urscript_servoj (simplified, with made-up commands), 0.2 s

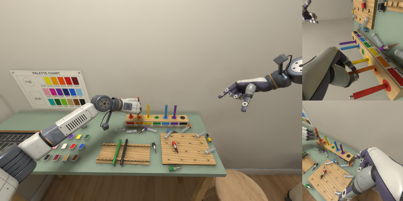R joints 91 65 -75 76 122 -73 7, 587 -330 261, -26 56 -79, 95 31 -9, 72, tips 15 -12 123, 15 106 124, 6 44 74, -10 40 66, -21 39 60. L joints 63 35 -59 84 87 -41 -88, 704 83 126, 78 -18 -60, 21 98 -2, 0, tips 15 -36 124, 16 -57 126, 7 -45 63, -10 -43 56, -22 -42 51. Torso joints 626. Base. Camera 139 1 557, 84 1 -55, 1 -100 0
right: servoj([1.5801, 1.1259, -1.3104, 1.3286, 2.1215, -1.2775, 0.1242])
right: rq_move(64)
right: set_thumb([0.015, -0.012, 0.123])
right: set_index([0.015, 0.106, 0.124])
right: set_middle([0.006, 0.044, 0.074])
right: set_ring([-0.010, 0.040, 0.066])
right: set_little([-0.021, 0.039, 0.060])
left: servoj([1.0950, 0.6156, -1.0361, 1.4585, 1.5257, -0.7232, -1.5398])
left: rq_move(255)
left: set_thumb([0.015, -0.036, 0.124])
left: set_index([0.016, -0.057, 0.126])
left: set_middle([0.007, -0.045, 0.063])
left: set_ring([-0.010, -0.043, 0.056])
left: set_little([-0.022, -0.042, 0.051])
set_torso([0.626])
set_base([0.000, 0.000, 0.0000])

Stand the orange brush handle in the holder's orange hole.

right: servoj([1.5800, 1.1264, -1.3104, 1.3297, 2.1217, -1.2771, 0.1244])
right: set_middle([0.006, 0.043, 0.075])
left: servoj([1.0547, 0.5902, -1.0188, 1.4265, 1.5092, -0.6294, -1.6545])
left: set_thumb([0.016, -0.048, 0.121])
left: set_index([0.018, -0.046, 0.122])
left: set_ring([-0.011, -0.043, 0.055])
left: set_little([-0.021, -0.041, 0.051])
